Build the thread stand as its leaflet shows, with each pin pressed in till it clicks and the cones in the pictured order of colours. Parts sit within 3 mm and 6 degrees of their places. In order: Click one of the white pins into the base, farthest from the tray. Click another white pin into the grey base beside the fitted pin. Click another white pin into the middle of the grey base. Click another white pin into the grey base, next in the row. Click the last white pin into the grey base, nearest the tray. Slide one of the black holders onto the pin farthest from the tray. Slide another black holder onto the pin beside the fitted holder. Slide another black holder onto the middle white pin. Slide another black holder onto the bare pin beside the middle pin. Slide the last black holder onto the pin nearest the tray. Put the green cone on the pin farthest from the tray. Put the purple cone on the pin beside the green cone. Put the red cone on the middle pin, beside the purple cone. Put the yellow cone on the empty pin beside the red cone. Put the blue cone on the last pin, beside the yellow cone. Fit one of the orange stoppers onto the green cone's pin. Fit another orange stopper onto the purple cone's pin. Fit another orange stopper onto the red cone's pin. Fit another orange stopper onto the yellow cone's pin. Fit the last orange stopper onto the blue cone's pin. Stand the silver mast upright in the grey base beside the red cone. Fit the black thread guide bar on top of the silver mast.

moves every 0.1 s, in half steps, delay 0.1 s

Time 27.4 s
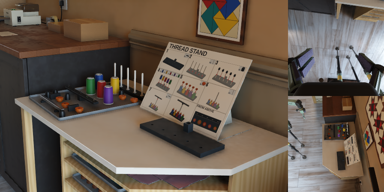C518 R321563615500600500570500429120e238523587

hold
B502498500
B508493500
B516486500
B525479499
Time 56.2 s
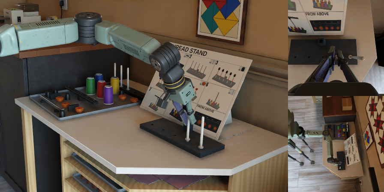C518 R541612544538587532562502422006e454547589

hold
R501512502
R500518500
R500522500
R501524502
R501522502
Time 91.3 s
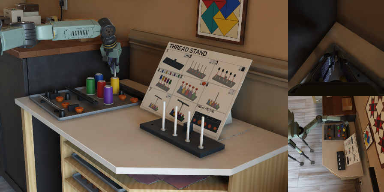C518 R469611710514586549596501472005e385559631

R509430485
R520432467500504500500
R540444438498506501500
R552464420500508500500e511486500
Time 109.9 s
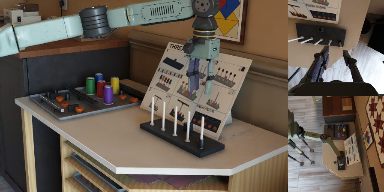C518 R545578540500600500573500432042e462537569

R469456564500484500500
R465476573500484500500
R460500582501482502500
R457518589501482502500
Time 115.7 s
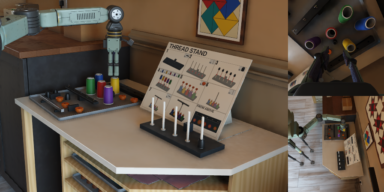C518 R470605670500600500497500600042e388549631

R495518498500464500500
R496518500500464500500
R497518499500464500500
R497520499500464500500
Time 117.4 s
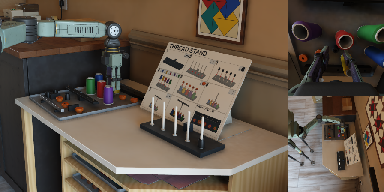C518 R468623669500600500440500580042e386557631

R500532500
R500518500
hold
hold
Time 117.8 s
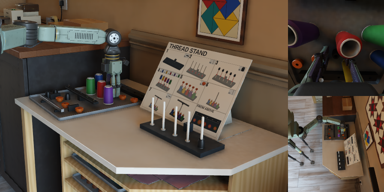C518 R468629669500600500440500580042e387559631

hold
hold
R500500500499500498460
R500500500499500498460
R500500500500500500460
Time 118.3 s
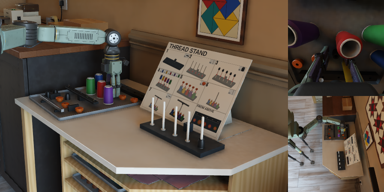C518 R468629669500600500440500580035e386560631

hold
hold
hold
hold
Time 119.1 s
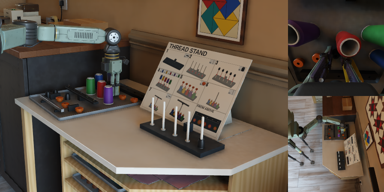C518 R468625669500600500440500580021e386558631

R511414484498506501500
R522404471498512501500
R533412457501518502500
R546426442501522502500
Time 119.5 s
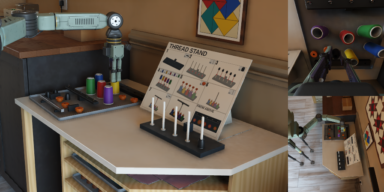C518 R473606663500600500447500585021e388548631

R556440429498528501500
R561458420498530501500
R564472417500532500500
R565480416500532500500
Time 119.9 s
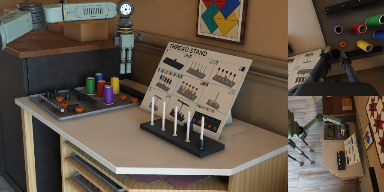C518 R486596646499600500467500594021e398542628

R566482413499532498500e554498484
R565484416499532498500e555500482
R565486414500532500500e562496477
R566484412500532500500
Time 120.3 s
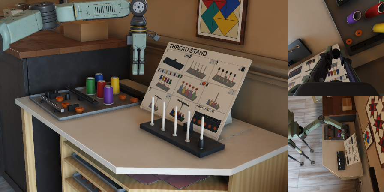C518 R500592627500600500492500600021e411541624

R564486412500532500500
R559486410499532498500
R557484407499532498500
R554484406500532500500
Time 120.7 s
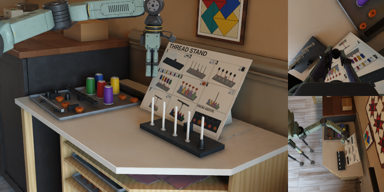C518 R514589607500600500516500599021e425539617

R550484405500532500500
R547486404500532500500
R546484403499532498500
R542486402499532498500
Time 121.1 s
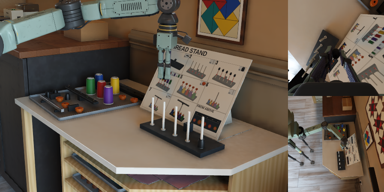C518 R525585586500600500540500592021e438538606

R538486400500532500500
R534486399500528500500
R532484396499526498500
R531488398499522498500
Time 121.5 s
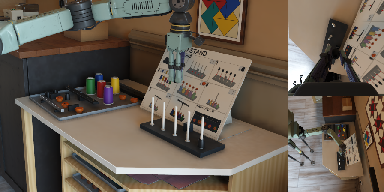C518 R533582564500600500559500581021e449536593

R530494401500516500500
R526510416500510500500
R519532444
R510542469499502498500
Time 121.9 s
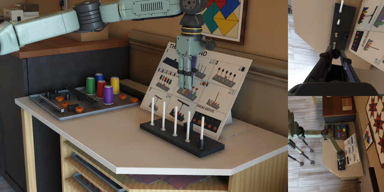C518 R539585546499600500566500575021e457537581

R504538489
R501528497
hold
hold
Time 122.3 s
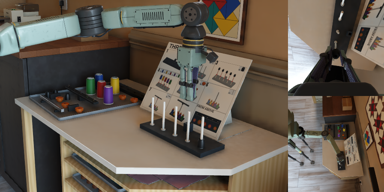C518 R539591544500600500566500575021e457540581

hold
hold
hold
R501518497
R505534496
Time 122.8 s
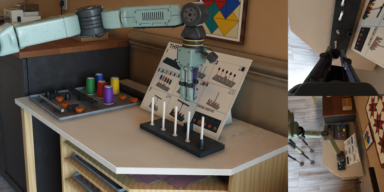C518 R539592544500600500566500575021e458541581

R505538496
R501532497
R499528498
R500530500
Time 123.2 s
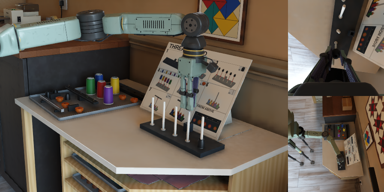C518 R540599543500600500566500575021e458544581

R500546500
R500558500
R500566500
R500568500
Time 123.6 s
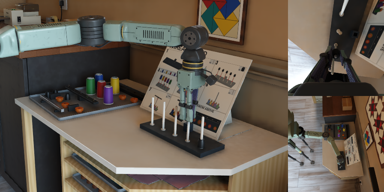C518 R540611543500600500566500575021e458550582

R500560500
R500552500
R500538500
R500526500
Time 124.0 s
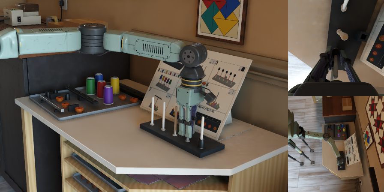C518 R540623543500600500566500575021e458556582

R500514500
hold
hold
R500500500
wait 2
R500500500500500500520
hold
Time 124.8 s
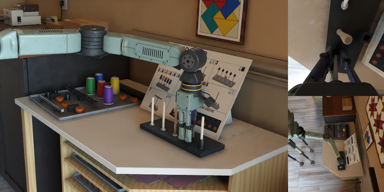C518 R540625543500600500566500575021e458557582

hold
hold
hold
hold
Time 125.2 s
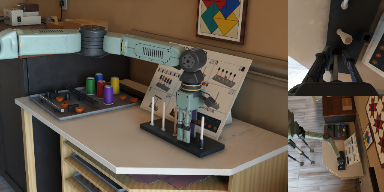C518 R540625543500600500566500575042e458557582

R500486500
R500464500
R499438503500498500500
R495414504500496500500
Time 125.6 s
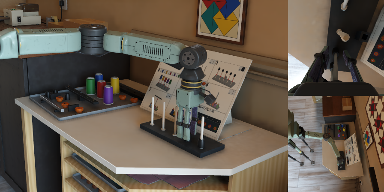C518 R540619543500600500566500575041e458553583

R489400509500492500500e495456509
R485396515500488500500
R476404524501484502500
R465412535501482502500
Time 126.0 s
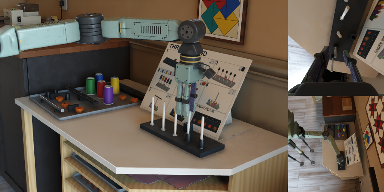C518 R537598546501600500561500579041e455543586

R452428545498480501500
R442450557498476501500
R435474564501474502500
R428496569501474502500
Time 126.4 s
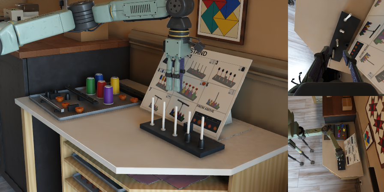C518 R526584557501600500546500589041e444536599

R425512573499474503500
R425520573499474503500
R425524573499472503500
R423524574499472503500e421516557
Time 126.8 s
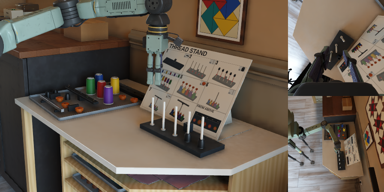C518 R509586573500600500528500596041e427537615

R425524573498474501500e416518553
R425524573500474500500e413512545
R425522573501472502500e412512539
R425520573499474503500
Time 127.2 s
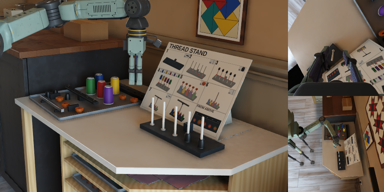C518 R492591589501600500507500600041e407540625

R425522573499474503500
R423524574501472502500
R424520571500474500500
R424520571500474500500
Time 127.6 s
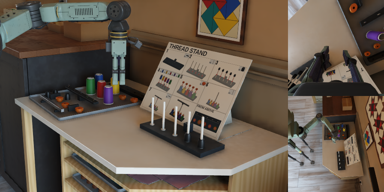C518 R475596605500600500486500599041e386542630

R425522573501474502500
R426522575499472503500
R427520572498474501500
R424520571500474500500e422516491
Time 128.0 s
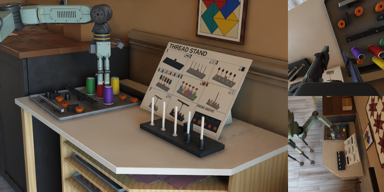C518 R459600621500600499466501594041e366545630

R424522571501474502500e423518489
R425522573501474502500e430512485
R425522573501476502500e431512483
R427520572501480502500
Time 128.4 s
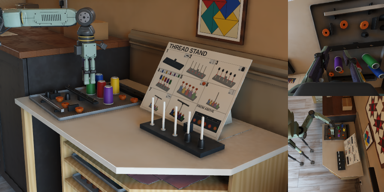C518 R442605637500600499448501586041e350549627

R427522572501484502500
R429528567500490500500
R437538559502492499500
R457546541
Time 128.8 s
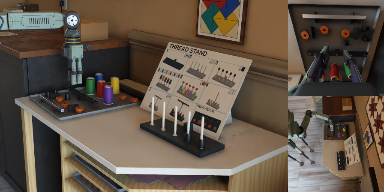C518 R425611652500600499439501579041e339552623

R478546523501498502500
R491538510
R499526503
hold
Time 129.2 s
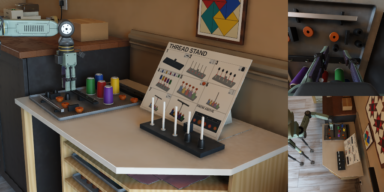C518 R421620657500600499438500578041e338556622

hold
hold
hold
hold
R498518496
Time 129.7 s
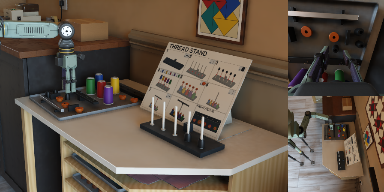C518 R421621657500600500438500578041e338556622

R498536495
R498540496
R500532500
R500516500
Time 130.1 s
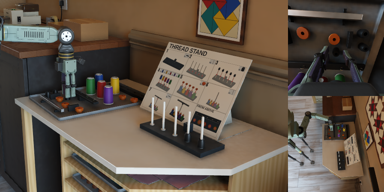C518 R420628656499600500438500578041e337559622

hold
R500500500
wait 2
R500500500500500500460
R500500500500500500460
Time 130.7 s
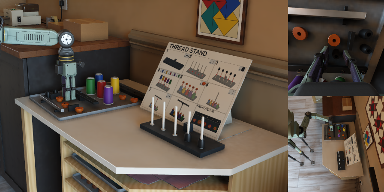C518 R421629656500600500438500578041e337560622

R500500500500500500460
hold
hold
hold
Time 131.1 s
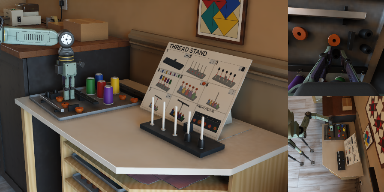C518 R421629656500600500438500578022e337560622

hold
hold
R501488497
R504466494
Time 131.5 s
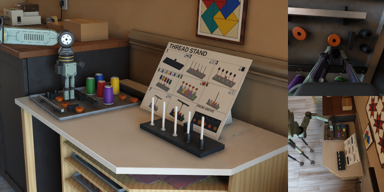C518 R421628656500600500438500578022e337559622

R517448479500504500500e503480503
R537446455500508500500e515480509
R554452434500514500500e528480514
R562462424498520501500
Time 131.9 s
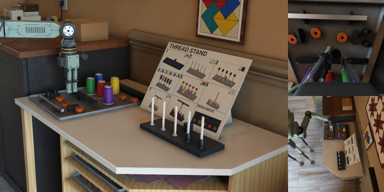C518 R428617647500600500443500582022e341555624

R565470420498526501500
R563474421500532500500
R565472420499536498500
R564472419497536499500
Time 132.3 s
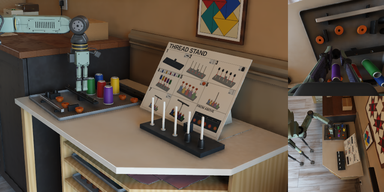C518 R442610629500600501463499593022e352551628

R563472421497536499500
R564474423500538500500
R563474421500538500500
R565472420500536500500e584492506
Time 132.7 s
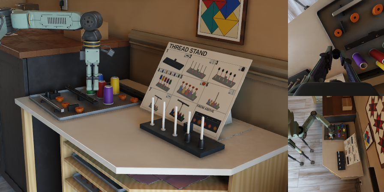C518 R457604612499600500492500600022e369547631

R567472424499536498500
R570472427497536499500
R571472429498536501500
R574474430500536500500
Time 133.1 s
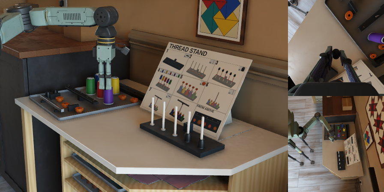C518 R472598595499600500519501598022e390544630

R575474433501536497500
R577472433499538498500
R579472436499536498500
R581472440499536498500
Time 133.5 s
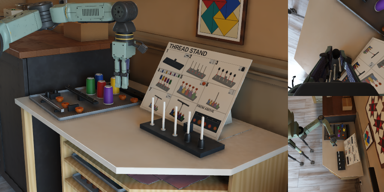C518 R490592581499600500546500589022e411541624

R582474444499536498500
R587472444499536498500
R587472446502534499500
R586474446502530499500
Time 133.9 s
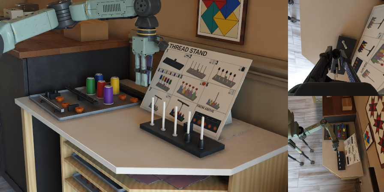C518 R508586568499600500568501573022e431538612

R586478448501524497500
R582486453501516497500
R568502461501510497500
R548526474501506497500
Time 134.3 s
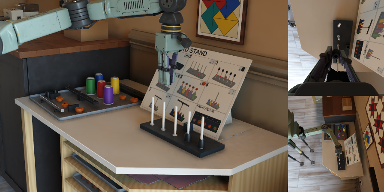C518 R526583557499600500578501563022e447537597

R527540486
R510540498
R501526502
R499510503
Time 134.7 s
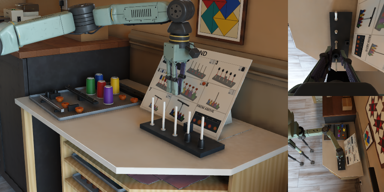C518 R529590556500600500579500562022e449540595

R500502500
hold
R500500500
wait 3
R503518497
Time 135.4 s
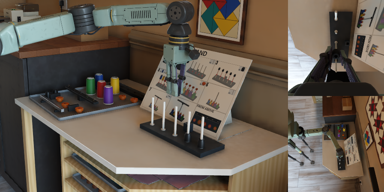C518 R529591556500600500578500562022e449540595

R505534496
R503538497
R502532499
R500528500
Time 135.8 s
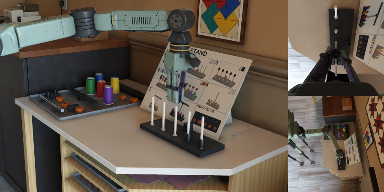C518 R530598555500600501578500562022e450544595

R500530500e500524504
R500544500
R500558500
R500566500
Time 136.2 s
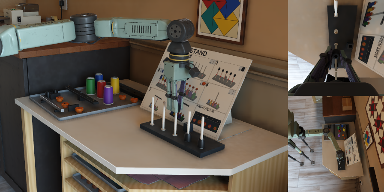C518 R530608555499600500578500562022e450550596

R500568500
R500562500
R500552500
R500538500
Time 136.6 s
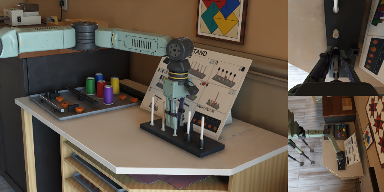C518 R530621555499600500578500562022e450556596

R500528500
R500514500
hold
hold
